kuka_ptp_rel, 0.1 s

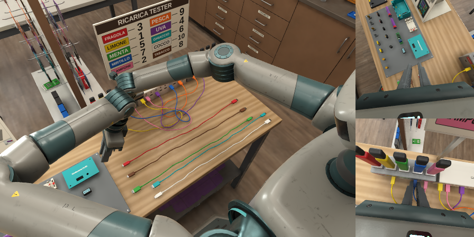R joints 85 -7 -106 57 -108 66 -109, 764 125 52, 38 0 -92, 1 -100 1, 11. L joints 94 44 -104 119 -104 99 -30, 550 304 140, 10 37 -92, 97 -26 0, 21. Torso joints 792. Base. Camera 89 318 876, 49 -35 -80, -57 -82 1

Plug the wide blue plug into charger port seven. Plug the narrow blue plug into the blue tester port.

R: PTP_REL {A1 0.03, A2 0.03, A3 -0.01, A4 0.12, A5 -0.03, A6 0.02, A7 0.09}
R: GRIP(26.1)
L: PTP_REL {A1 0.01, A2 0.01, A3 0.01, A4 0.07, A5 0.00, A6 0.02, A7 0.05}
